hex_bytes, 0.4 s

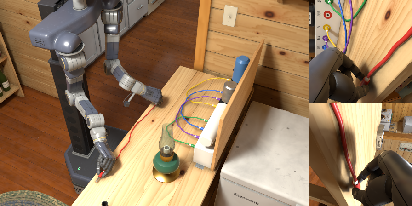R -243 1217 846, -35 64 -68, 89 0 -46, 1, tips 15 34 124, 16 57 125, 6 44 69, -10 40 61, -21 40 55. L 7 1219 1314, 28 81 52, -88 0 48, 1, tips 15 -35 124, 16 -57 126, 6 -44 70, -10 -40 62, -21 -39 56. Base. Camera 1235, 0 68 73, 100 1 0

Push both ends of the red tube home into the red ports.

7ACA1F5206517DF62DFF08008008008008008008018027D77FB8057E07FA8057E467268E6F089C79F9ABFFF80186482B7F57888398017FD7DE8047F37DB7F87FA7E0800800800
